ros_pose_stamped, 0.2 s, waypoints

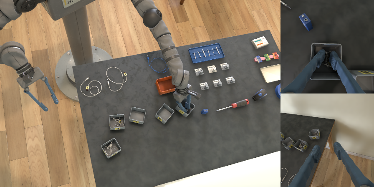R 494 -396 1098, 79 4 -61, 5 -100 0, 36. L 829 192 830, 47 5 -88, 12 -99 1, 13. Camera 941 -390 2226, -22 28 -93, 60 80 10
right_pose: {position: {x: 0.4937, y: -0.3963, z: 1.0980}, orientation: {x: -0.898, y: -0.023, z: -0.439, w: 0.010}}
right_gripper: {position: 0.0360}
left_pose: {position: {x: 0.8288, y: 0.1918, z: 0.8303}, orientation: {x: -0.968, y: -0.058, z: -0.243, w: 0.012}}
left_gripper: {position: 0.0129}

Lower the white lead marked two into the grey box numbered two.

right_pose: {position: {x: 0.4940, y: -0.3963, z: 1.0978}, orientation: {x: -0.898, y: -0.023, z: -0.439, w: 0.011}}
left_pose: {position: {x: 0.8275, y: 0.1928, z: 0.8291}, orientation: {x: -0.968, y: -0.057, z: -0.243, w: 0.013}}
left_gripper: {position: 0.0130}
